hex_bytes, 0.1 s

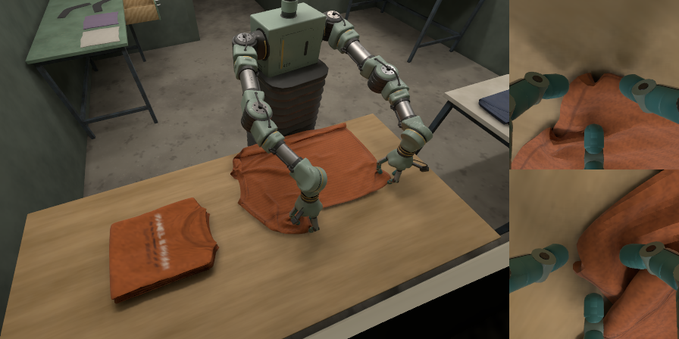R 176 860 405, 6 99 -16, -36 17 92, 48, tips 0 -32 146, 27 16 146, -28 16 146. L 555 863 622, 0 100 0, -15 0 -99, 48, tips 0 32 147, 27 -16 146, -28 -16 146. Base. Camera 893, -2 79 61, 100 2 0

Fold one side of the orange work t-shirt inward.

800800800800800800AA7800800800800800800800800800800800800800800800A9F800800800800800800800800800800800800
